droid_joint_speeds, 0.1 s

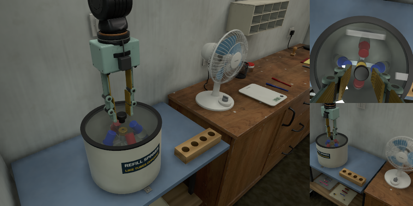R joints -10 38 100 0 42 11, 801 140 260, 0 0 -100, -1 -100 0, 50. Torso joints 163. Camera 263 418 658, 67 -53 -52, -62 -79 0

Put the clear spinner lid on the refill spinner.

[0.00, -0.31, 0.05, 0.00, 0.25, 0.00, 0.72, 0.000]
